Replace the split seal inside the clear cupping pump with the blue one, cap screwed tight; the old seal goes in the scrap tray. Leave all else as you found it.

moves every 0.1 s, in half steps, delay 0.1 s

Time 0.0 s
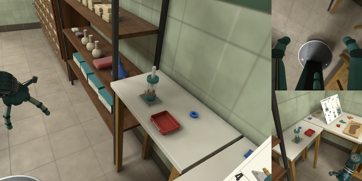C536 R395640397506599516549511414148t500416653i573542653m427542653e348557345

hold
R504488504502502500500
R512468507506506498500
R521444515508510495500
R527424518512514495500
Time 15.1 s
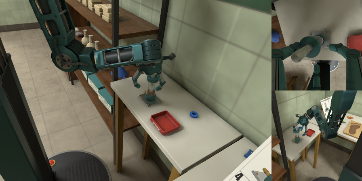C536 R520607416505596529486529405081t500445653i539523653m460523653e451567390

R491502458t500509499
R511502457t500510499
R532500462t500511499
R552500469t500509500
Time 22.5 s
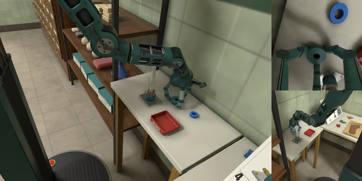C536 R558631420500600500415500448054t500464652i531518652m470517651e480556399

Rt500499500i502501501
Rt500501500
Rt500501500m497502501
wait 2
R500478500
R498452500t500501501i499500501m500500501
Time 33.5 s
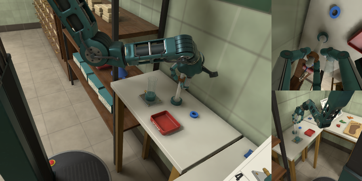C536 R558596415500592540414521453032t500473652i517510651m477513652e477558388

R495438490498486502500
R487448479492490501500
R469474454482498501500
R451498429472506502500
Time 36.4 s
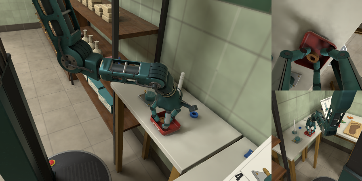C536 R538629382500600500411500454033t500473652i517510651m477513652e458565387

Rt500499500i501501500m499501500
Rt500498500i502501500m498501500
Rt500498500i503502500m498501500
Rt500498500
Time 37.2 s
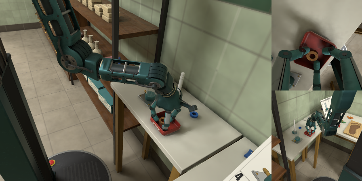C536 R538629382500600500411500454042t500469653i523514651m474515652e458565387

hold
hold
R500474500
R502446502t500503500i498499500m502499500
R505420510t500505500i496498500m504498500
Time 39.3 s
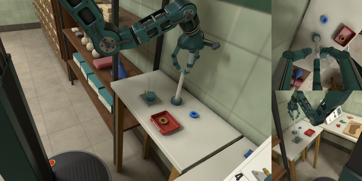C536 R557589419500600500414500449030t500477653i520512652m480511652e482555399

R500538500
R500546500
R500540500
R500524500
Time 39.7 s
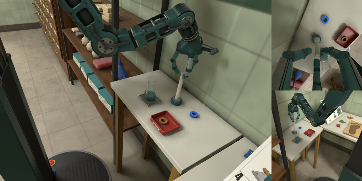C536 R558596419500600500414500449030t500477653i520512652m480511652e480556399

hold
R500500500
Rt500503500i498499500m502499500
Rt500509500i493496500m507496500
Rt500508500i494496500m506497500
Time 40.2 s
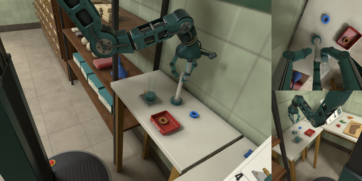C536 R558598419500600500414500449028t500478653i520511653m481511653e479557399

Rt500504499i494497498m506497498
Rt500502500i498499500m502499500
Rt500504500i496498500m504498500
hold
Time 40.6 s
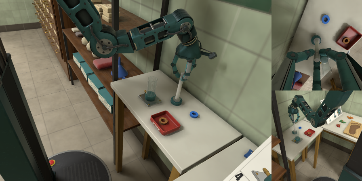C536 R558598419500600500414500449015t500485652i514508652m486508652e479557399

Rt500501499i499499499m501499499
Rt500503498i495497497m505497497
Rt500506496i492495495m508495495
R500496500
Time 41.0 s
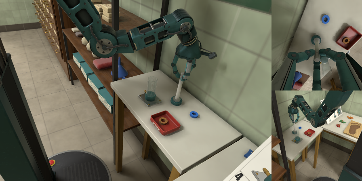C536 R558598419500600500414500449012t500486652i513507652m488507652e479557399

R496476500m507496496
R492452501t500505498
R490424503
R484406503
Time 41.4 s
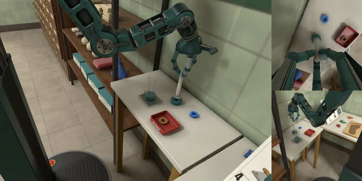C536 R556589419500600500414500449012t500486652i513507652m488507652e481556399

R472402504500498502500
R456410507500496502500
R431432510500492502500
R411458514500490502500
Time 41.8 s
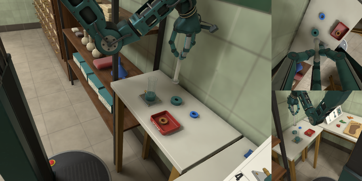C536 R545570421501600500416501445012t500486652i513507652m488507652e482555401

R401482514500488502500
R405498514500488502500
R433514510500490502500
R464522506
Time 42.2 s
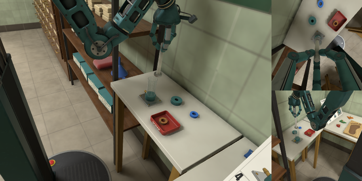C536 R528570423501600500421501439012t500486652i513507652m488507652e471560401

R488516501
hold
R500502500
hold
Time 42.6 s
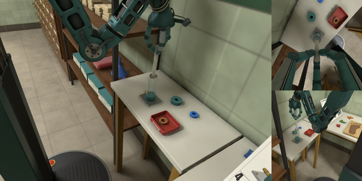C536 R528572423500600500421500439012t500486652i513507652m488507652e469561400

hold
R500506500
R502514498
R502518498
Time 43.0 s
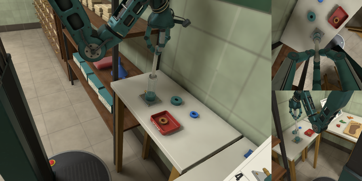C536 R528573423500600500421500439012t500486652i513507652m488507652e468562400

R500516498
R498510500
hold
hold
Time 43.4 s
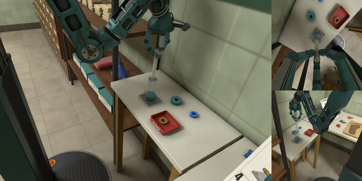C536 R528575423500600500421500439012t500486652i513507652m488507652e467562399

hold
R500518500
R500538500
R500554500
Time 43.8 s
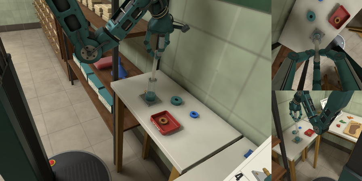C536 R528581423500600500421500439012t500486652i513507652m488507652e464563399

R500560502
R498558500
R500550500
R500538500
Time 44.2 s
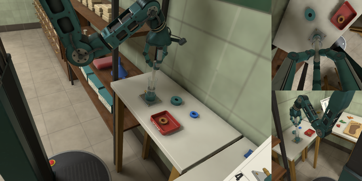C536 R528591423500600500421500439012t500486652i513507652m488507652e458565397

R500528500
R498514500
R498506500t500504498i494496497m505497498
Rt500501499i498499499m502499499
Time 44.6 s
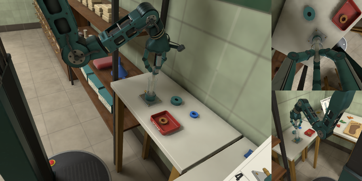C536 R527595423500600500421500439012t500486652i513507652m488507652e456566397

R500500500t500499500i501500500m499500500
Rt500499500i501501500m499501500
Rt500498500i502501500m498501500
Rt500497500i502501500m498501500
Rt500495500i504502500m496502500
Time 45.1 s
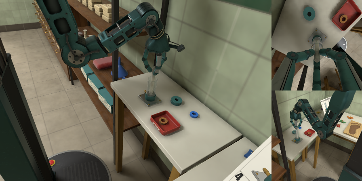C536 R527595423500600500421500439017t500484652i515509652m486508652e456566396

hold
Rt500497500m497502500
hold
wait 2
R500478500t500496500i503502500m497502500
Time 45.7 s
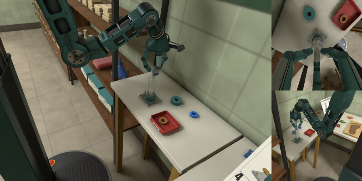C536 R527595423500600500421500439025t500479652i518510652m482510652e456566396

R502454500t500491500i508504500m492504500
R510438495502502498500t500486500i512507500m488507500
R519438491504504494500
R541462479507510484500i507504500
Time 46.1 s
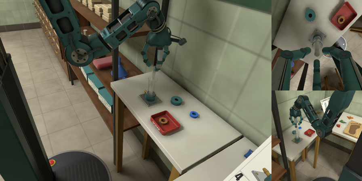C536 R529585423502600501420502440045t500468652i526515652m474515652e461564398

R560494468513514477500
R568512462514516473500
R570514461514518471500
R572516461514518471500
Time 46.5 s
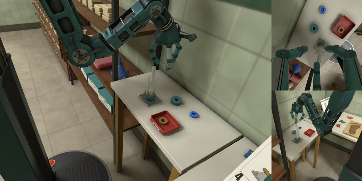C536 R542584417518598509416520449054t500465652i531518652m470518652e460565394

R574518463514516471500
R574526463514516471500
R574538461514516471500
R570556463512514473500
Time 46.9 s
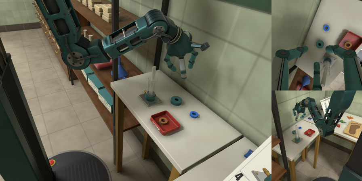C536 R558588409538591516417541462054t500465652i531518652m469518652e459565392

R564572468511512479500
R550586475507508486500
R539592479
R531596484500502496500
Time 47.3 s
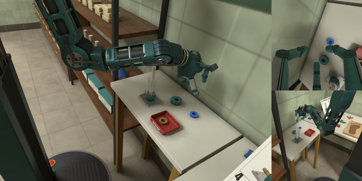C536 R571606403551584519421554471054t500465652i531518652m469518652e462564390

R527590486
R519574489
R514552493
R508528497
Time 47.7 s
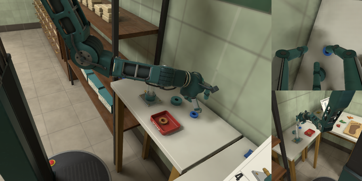C536 R576620401551584519421554472054t500465652i531518652m469518652e470562389

hold
R500500500
hold
R498502500
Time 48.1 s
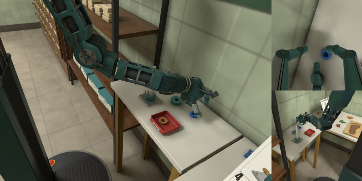C536 R576622400552584518421555472054t500465652i531518652m469518652e471561389

R500514498
R500528496500502500500
R500534496
R498532498
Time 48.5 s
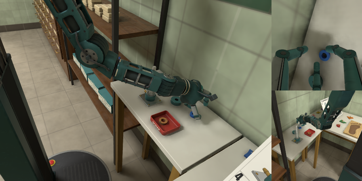C536 R576627400552584518421555472054t500465652i531518652m469518652e473560389

R500518498
R500506498
hold
Rm499501501
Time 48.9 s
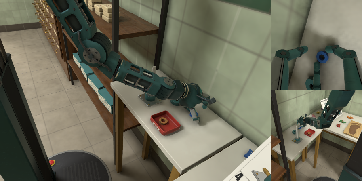C536 R576629400552584518421555472053t500465652i530517652m470517652e474560389

Rt500502501i499499501m501499501
R498504500t500507501i494496501m506497501
Rt500501500i499499500m501499500
Rt500507498i492495498m508495498
Rt500512496i486492495m514492495
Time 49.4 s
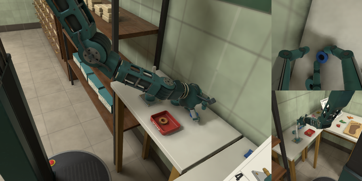C536 R576629399552584518421555472041t500471652i525514652m475514651e474560389

R498504502t500515495i483490493m517490493
R500498502
R500476502
R498450502t500501500
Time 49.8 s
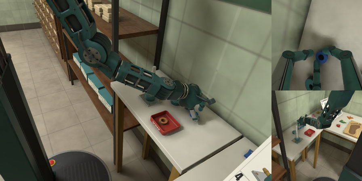C536 R576628400552584518421555472030t500483647i523513651m477513651e473560389

R492428505m514492494
R486414507
R481402509i486492494
R477396512t500499500
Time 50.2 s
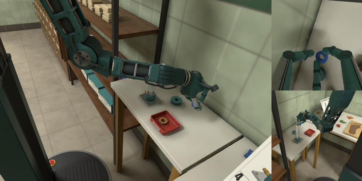C536 R573611401552584518421555472030t500483648i523513651m477513651e464564390

R475392512
R475394514i487492494
R463402522500496502500i486492494
R446414532500492502500t500501500
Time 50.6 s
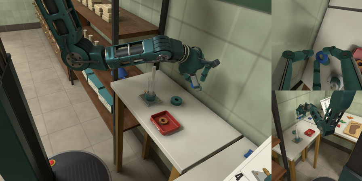C536 R566586405551584518421554471030t500482648i523513651m477513651e459565391

R426440541500486500500
R413468548502482500500
R405490552502478502500
R403500554500476502500t500499500
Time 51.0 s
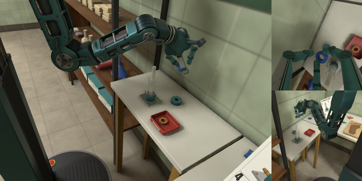C536 R547580415548584525425554462030t500483648i523513651m477513651e448567391

R403504554500476500500
R409504552500478500500i487492494
R430512539500484500500i486492494
R461524523502490502500t500501500
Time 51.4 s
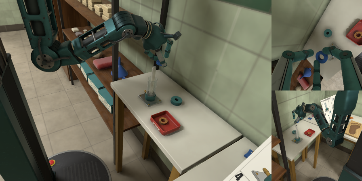C536 R530582424545584530431555452030t500482648i523513651m477513651e432568391

R487522509
R498512502
hold
Rt500499500
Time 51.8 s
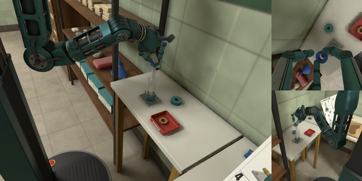C536 R529584425544584532431554452030t500483648i523513651m477513651e430568390

hold
Ri487492494
R500506500i486492494
R500516500
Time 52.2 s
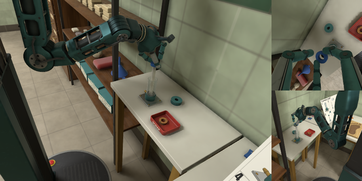C536 R529584425544584532431554452030t500482648i523513651m477513651e430568390

R500522500t500501500
R500524500
R500532500
R498546498
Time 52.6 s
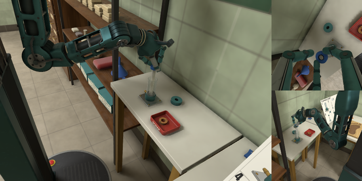C536 R529590425544584532431554451030t500483648i523513651m477513651e428568390

R500548500
R500544500t500499500
R500534500i487492494
R500524500
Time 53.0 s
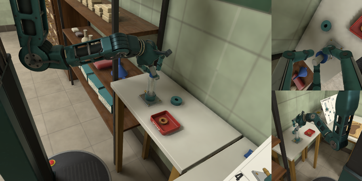C536 R529600425544584532431554452030t500482648i523513651m477513651e427567390

R500514500i486492494
Rt500501500
hold
hold
hold
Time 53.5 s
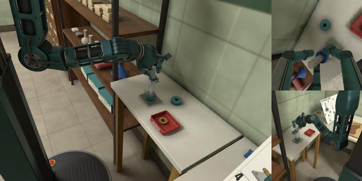C536 R529601425544584532431554452030t500483648i523513651m477513651e426567390

Rt500498501i489493496m511493496
Rt500491503i496498499m504498499
Rt500486504i503502501m497502501
Rt500487503i505503501m495503501
Rt500492502i505503501m495503501
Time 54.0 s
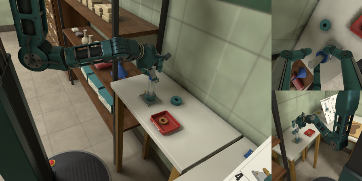C536 R529601425544584532432554452041t500471652i524514652m474515652e426567390

Ri506503501
R500492502493498508500i503501500m499501500
R500482500483498521500i501500500
R500482500478498529500i499499500
